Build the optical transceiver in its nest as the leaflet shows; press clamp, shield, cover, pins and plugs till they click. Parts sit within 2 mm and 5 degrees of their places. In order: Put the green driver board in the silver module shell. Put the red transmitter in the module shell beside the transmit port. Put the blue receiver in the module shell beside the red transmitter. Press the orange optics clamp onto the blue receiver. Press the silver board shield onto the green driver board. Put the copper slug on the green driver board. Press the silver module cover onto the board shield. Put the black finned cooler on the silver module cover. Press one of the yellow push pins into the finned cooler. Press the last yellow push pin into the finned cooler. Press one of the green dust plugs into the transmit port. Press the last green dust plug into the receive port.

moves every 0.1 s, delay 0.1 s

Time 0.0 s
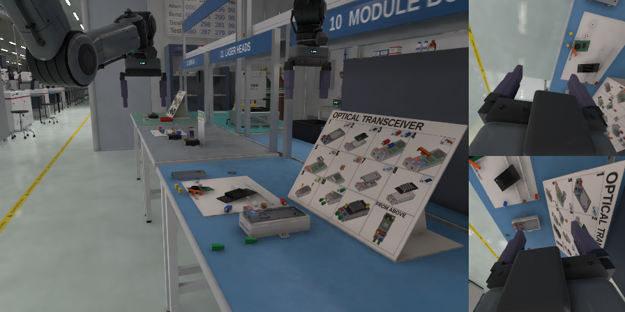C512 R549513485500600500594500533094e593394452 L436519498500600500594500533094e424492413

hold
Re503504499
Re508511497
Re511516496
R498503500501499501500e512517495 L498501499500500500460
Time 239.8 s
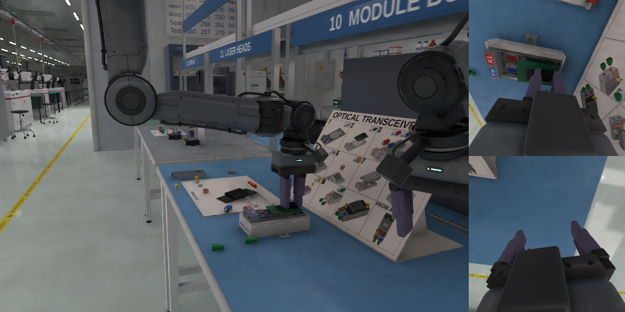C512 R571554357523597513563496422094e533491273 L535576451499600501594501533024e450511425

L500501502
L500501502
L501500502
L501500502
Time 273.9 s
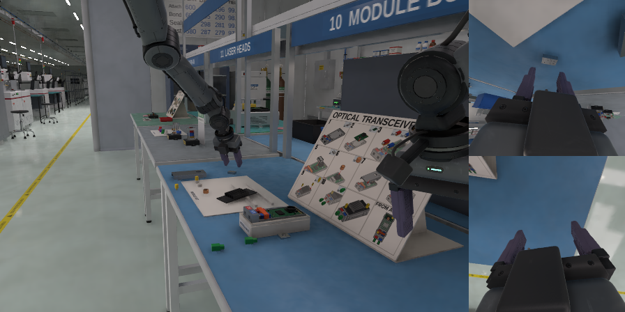C512 R571554358523597513563496422094e532491273 L499580578521587545409500542045e452479491

L499511498
L499513498
L501511499
L501507500
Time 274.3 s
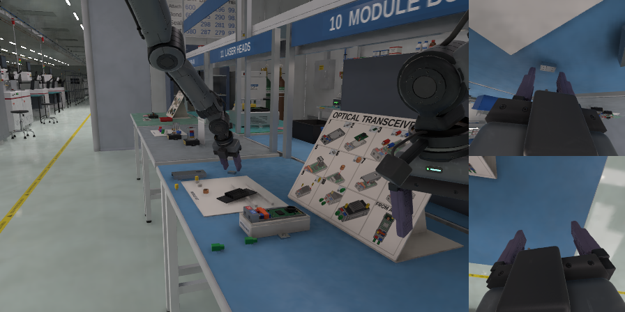C512 R571554357523597513563496422094e532491273 L499585577521586546409500542045e458480490

hold
hold
hold
L499500500500500500469
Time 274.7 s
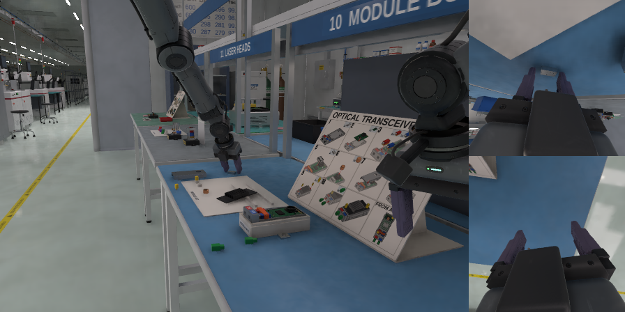C512 R571554358523597513563496422094e532491273 L499586577521586546409500542045e461480490

hold
hold
hold
hold
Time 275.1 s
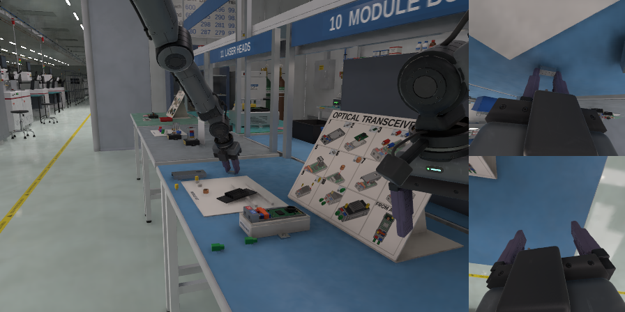C512 R571554357523597513563496422094e532491273 L499586577521586546409500542029e460480490

hold
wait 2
L500492500
L500483500
L500474496499502501500
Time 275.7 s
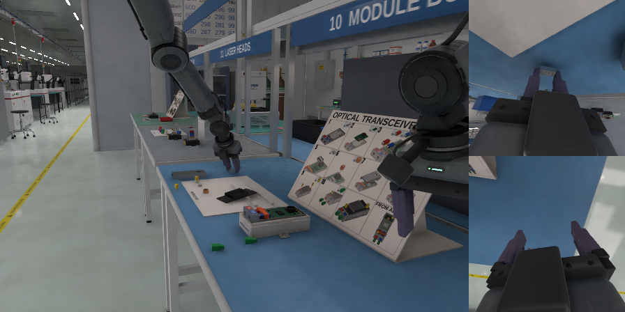C512 R571554357523597513563496422094e532491273 L499583577521586546409500542029e453480491

L503467490499504501500e456493504
L505467481499505500500
L509475462499507500500
L513484445498509501500
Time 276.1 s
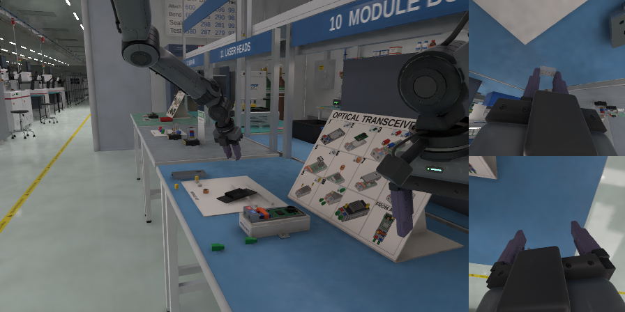C512 R571554358523597513563496422094e532491273 L500570571523587544412499547029e438478491

L516494436498510501500
L517499435498511500500
L517501435498512500500
L516501435499513500500
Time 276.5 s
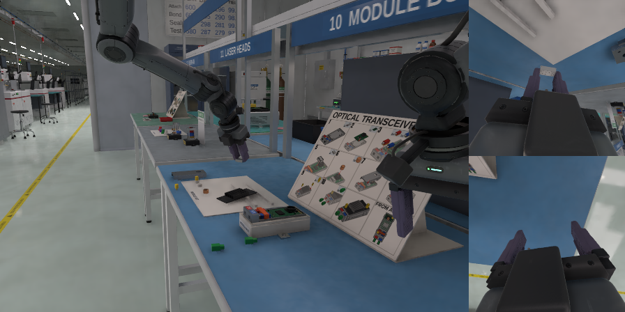C512 R571554357523597513563496422094e532491273 L507567543528588538421499561029e424475489

L516502434499513500500e489503492
L516501435499513500500e492506491
L516501435499514500500
L516500435499513499500
